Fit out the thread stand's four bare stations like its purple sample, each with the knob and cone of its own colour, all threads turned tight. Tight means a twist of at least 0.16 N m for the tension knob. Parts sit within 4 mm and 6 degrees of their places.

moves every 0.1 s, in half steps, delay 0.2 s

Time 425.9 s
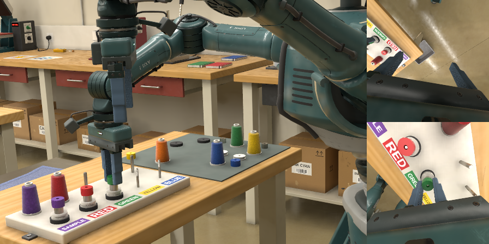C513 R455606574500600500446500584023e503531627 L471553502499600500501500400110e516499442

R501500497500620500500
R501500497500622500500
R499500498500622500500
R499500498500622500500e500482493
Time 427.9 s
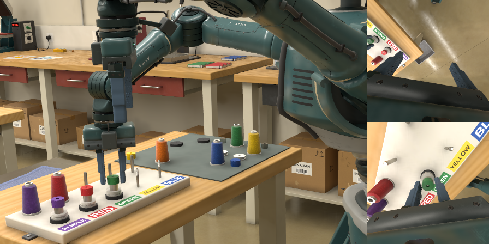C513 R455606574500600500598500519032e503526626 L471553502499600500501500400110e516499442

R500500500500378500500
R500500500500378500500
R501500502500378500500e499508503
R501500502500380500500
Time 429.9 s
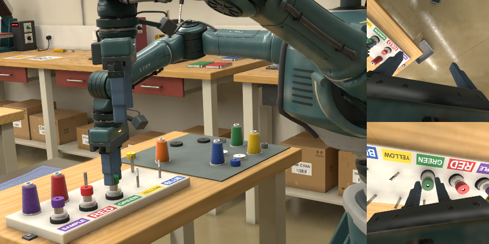C513 R455606574500600500481500402032e503535629 L471553502499600500501500400110e516499442

R500500500500430500468
R500500500500484500500
R500500500500538500500e498494497
R500500500500582500500
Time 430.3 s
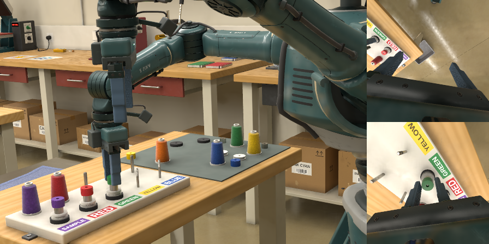C513 R455606574500600500548500413031e503536629 L471553502499600500501500400110e516499442

R500500500500608500500
R500500500500620500500
R500500500500620500500e501488497
R502500499500620500500
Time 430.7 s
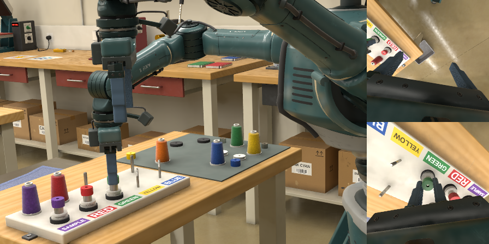C513 R455606574500600500502500400023e503535629 L471553502499600500501500400110e516499442

R502500499500622500500
R502500499500622500500
R502500499500620500500
R502500499500622500500
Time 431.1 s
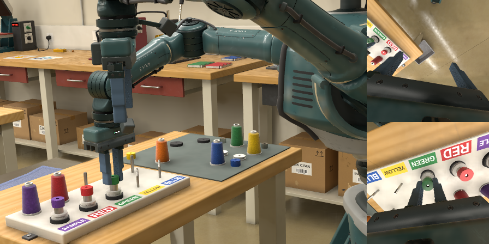C513 R455606574500600500425500433023e503533628 L471553502499600500501500400110e517500442

R502500499500622500500e498492497
R503500498500622500500
R503500498500620500500
R503500498500620500500e502488499
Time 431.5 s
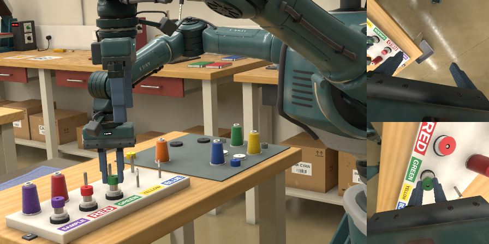C513 R455606574500600500401500514023e503532628 L471553502499600500501500400110e517499442

R502500496500620500500
R501500497500622500500
R501500497500622500500
R501500497500622500500
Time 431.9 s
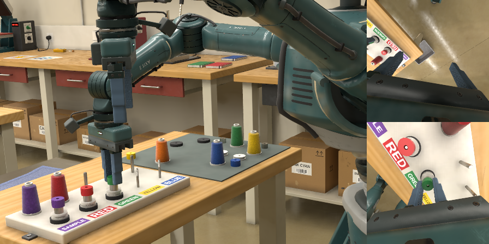C513 R455606574500600500446500584023e503530627 L471553502499600500501500400110e516499442

R501500497500620500500e499488494
R501500497500620500500
R501500497500622500500
R501500497500622500500
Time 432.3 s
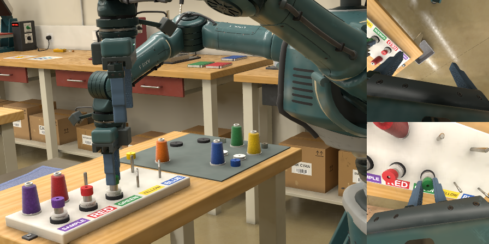C513 R455606574500600500529500596023e503529627 L471553502499600500501500400110e516499442

R499500498500622500500e500482493
R500500500500620500500
R500500500500618500500
R500500500500598500500
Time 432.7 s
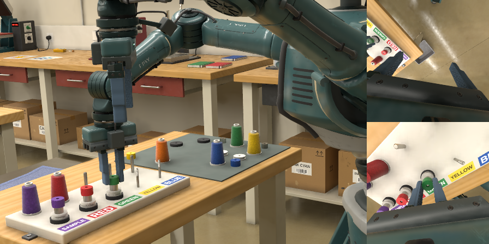C513 R455606574500600500592500539023e503526626 L471553502499600500501500400110e516499442

R500500500500576500500
R500500500500542500500
R500500500500516500500
hold
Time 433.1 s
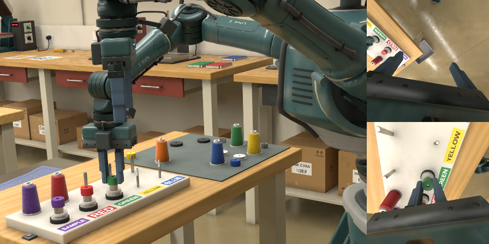C513 R455606574500600500594500466023e503524625 L471553502499600500501500400110e516499442

hold
R500500500500474500510
R500500500500444500509
R500500500500412500500
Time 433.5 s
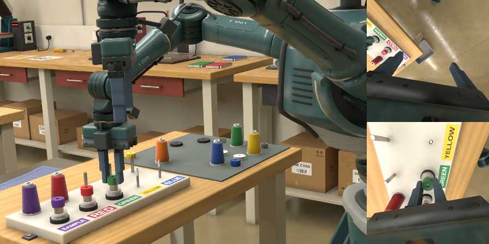C513 R455606574500600500594500465024e503524625 L471553502499600500501500400110e516499442

R500500500500392500500
R502500499500382500500
R502500499500380500500
R502500499500380500500e502504503
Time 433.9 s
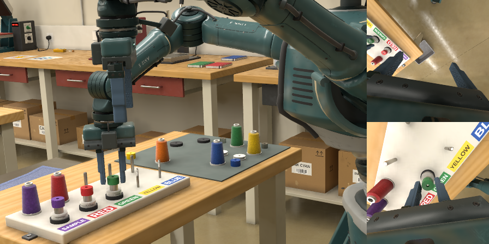C513 R455606574500600500598500519032e503526626 L471553502499600500501500400110e516499442

R500500500500380500500
R500500500500380500500
R500500500500380500500
R501500502500380500500
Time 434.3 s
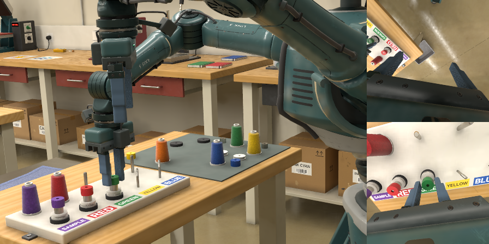C513 R455606574500600500550500587032e503528626 L471553502499600500501500400110e516499442

R501500502498378501500
R500500500498378501500e499506503
R500500500500380500500
R500500500500380500500
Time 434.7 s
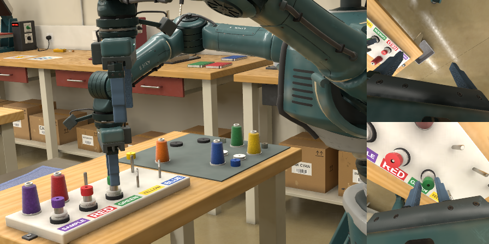C513 R455606574500600500467500594032e503531628 L471553502499600500501500400110e517499442

R500500500500378500500
R498500501500378500500
R498500501500384500500e500502500
R498500501500402500500
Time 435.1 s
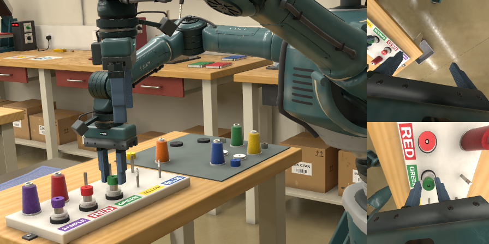C513 R455606574500600500407500536032e503532628 L471553502499600500501500400110e516499442

R500498500500430500468
R500500500500482500500
R500500500500532500500
R503500501500574500500
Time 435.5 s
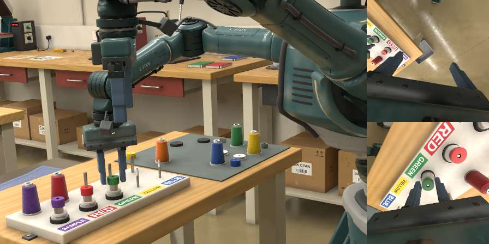C513 R455606574500600500405501467031e503533628 L471553502499600500501500400110e516499442

R503500501500598500500
R503500501500608500500e502488499
R503500501500608500500
R503500501500608500500
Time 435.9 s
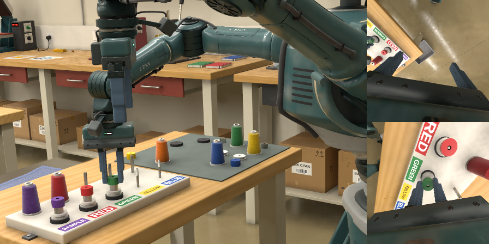C513 R455606574500600500400500509024e503533628 L471553502499600500501500400110e516499442

R503500501500610500500
R503500498500610500500
R503500498499608498500
R503500498499608498500e501486497
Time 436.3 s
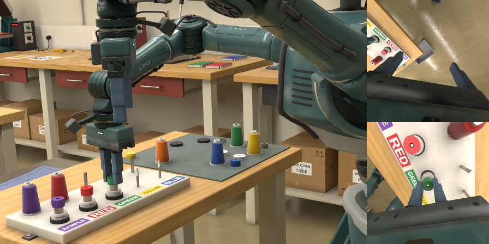C513 R455606574500600500435500576024e503531628 L471553502499600500501500400110e517499442

R503500498500608500500
R503500498500608500500
R503500498499610498500
R503500498499610498500
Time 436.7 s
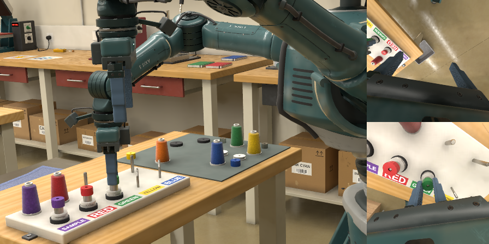C513 R455606574500600500507500600024e503529627 L471553502499600500501500400110e516499442

R503500498499606498500
R502500496500590500500
R502500496500570500500e499490494
R501500497500540500500
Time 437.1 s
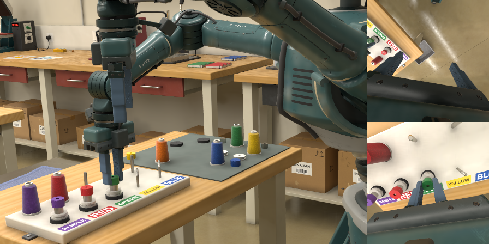C513 R455606574500600500574500567024e503528627 L471553502499600500501500400110e516499442

R500500500499518498500
hold
R501500502500502500500
hold
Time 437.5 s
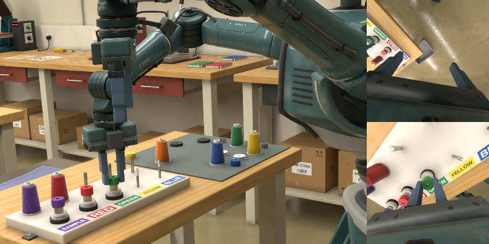C513 R455606574500600500591500541025e503527626 L471553502499600500501500400110e516499442

hold
R499500503500540500500
R499500503500572500500
R501500502500558500500
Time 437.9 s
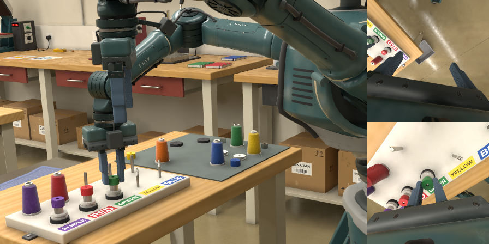C513 R455606574500600500592500539025e503527626 L471553502499600500501500400110e516499442

R500500500500524500500
hold
hold
R500500500500538500500
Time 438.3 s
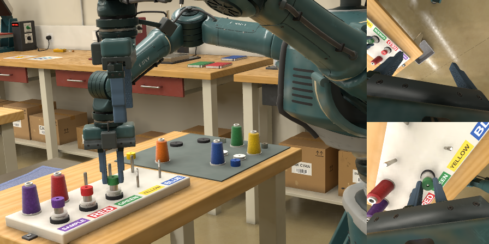C513 R455606574500600500600500506024e503526626 L471553502499600500501500400110e516499442

R500500500500570500500e501484495
R502500499500558500500
hold
hold
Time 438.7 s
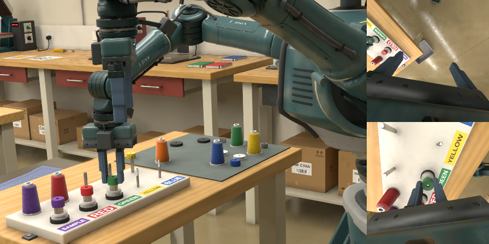C513 R455606574500600500597500477025e503525625 L471553502499600500501500400110e516499442

hold
R501500502500502500510
hold
hold
hold
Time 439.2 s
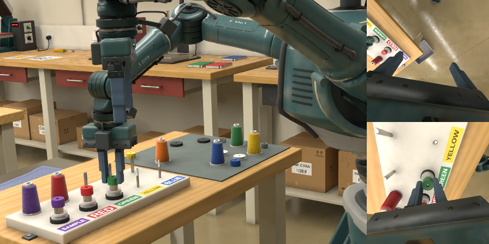C513 R455606574500600500596500472028e503524625 L471553502499600500501500400110e516499442

hold
hold
R500484500
R502466503500496500500
R513456518500486500500
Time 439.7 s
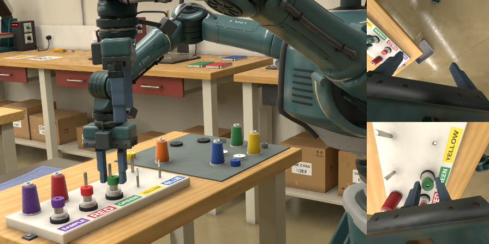C513 R455606574500600500596500472035e503524625 L471553502499600500501500400110e516499442

R527462537502478499500
R541476562500472500500
R554492579500470500503
R562500589500470500500
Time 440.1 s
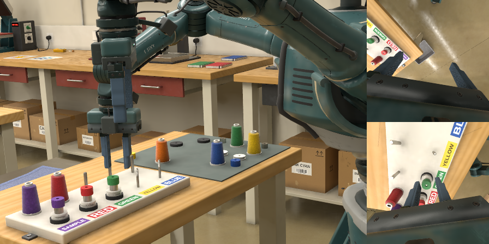C513 R459598579500600500598500482035e506520630 L471553502499600500501500400110e516499442

R563502590500470500500
R562500589501468497500
R560500590501468497500
R560500590500470500500e589536568
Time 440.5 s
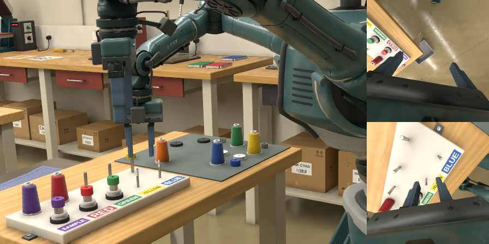C513 R471598598499600499600501505038e520521647 L471553502499600500501500400110e516499442

R561500591500470500504e599542565
R563500590502470499500
R560500590502470499500
R560500590502470499500
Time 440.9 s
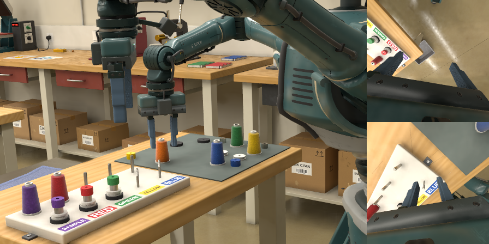C513 R484598616500600499596501527042e539527662 L471553502499600500501500400110e516499442

R561500591500468500500
R561500591500468500500
R560500590502470499503
R560500590502470499500
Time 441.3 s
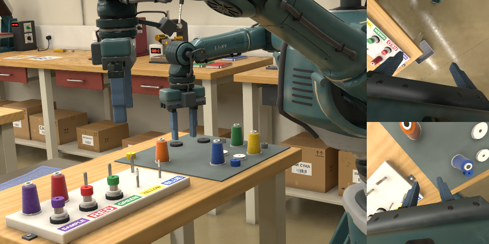C513 R498598635500600499588501548042e561538669 L471553502499600500501500400110e516499442

R561500591502470499500
R562500593502468499500e580550482
R561500591502468499500e574544479
R560502590500468500500e564534478
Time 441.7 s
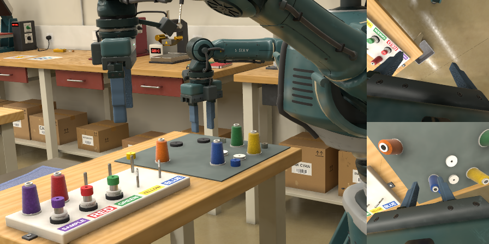C513 R511598654500600499576501565045e582549669 L471553502499600500501500400110e516499442

R562502589502470499500e560510480
R563500590502470499500
R560500590502468499500
R555504581500468500500e535484488
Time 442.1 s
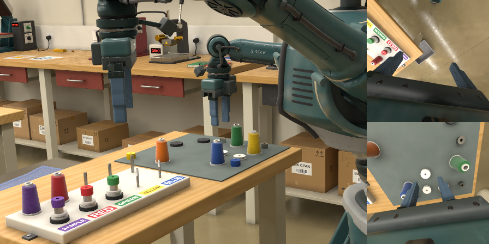C513 R524598672500600499559501580045e596555664 L471553502499600500501500400110e516499442

R546508570500470500500e525484492
R531516544502476499500
R513522522502484499500
R504516507
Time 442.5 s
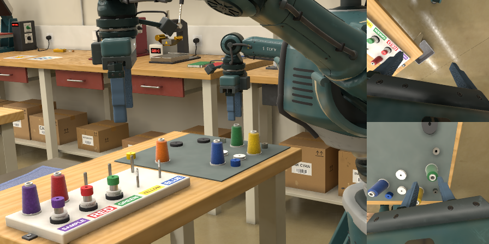C513 R535599688500600498541502591045e604553662 L471553502499600500501500400110e516499442

hold
hold
hold
R497512499
R496526500
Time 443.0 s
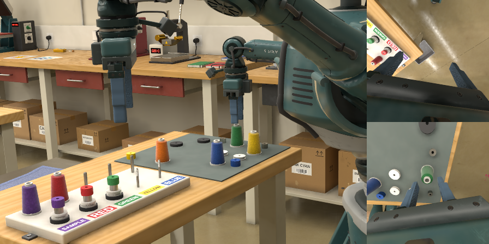C513 R536602690501600499536501593045e605553661 L471553502499600500501500400110e516499442

R497536499
R497536499
R498530501e499510498
R498522501e499512498
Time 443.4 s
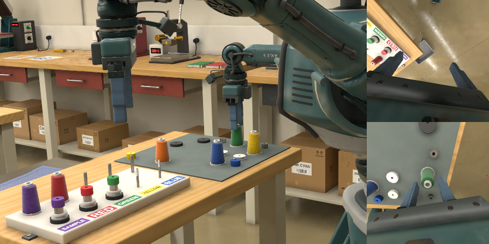C513 R536608690501600499537501593045e604553661 L471553502499600500501500400110e516499442

R500512500e502504499
R502506499
hold
hold
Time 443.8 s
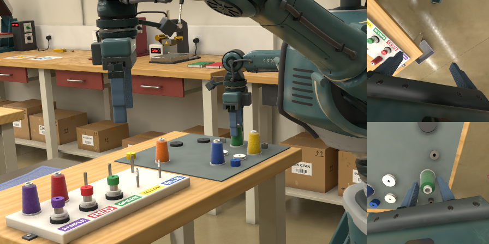C513 R536612690501600499537501593045e604554661 L471553502499600500501500400110e516499442

R500500500500500500492
hold
R500500500500500500492
hold
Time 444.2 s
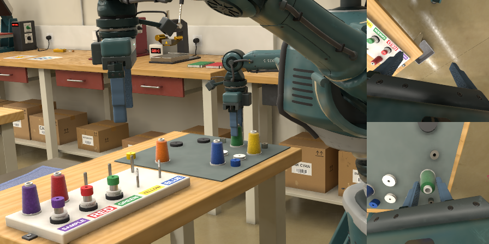C513 R536612690501600499537501593037e604554661 L471553502499600500501500400110e516499442

R500500500500500500492
hold
R500500500500500500492
hold
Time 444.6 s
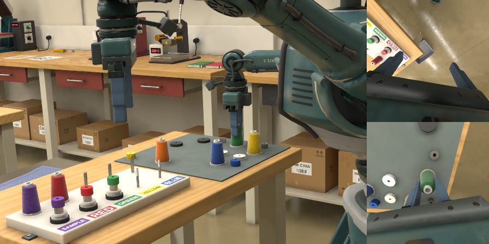C513 R536612690501600499537501593032e604554661 L471553502499600500501500400110e516499442

hold
R500484500
R499462498501498502500
R492430491500494500500
R483410480500488500500e488492507
R463414461500480500500e476480514
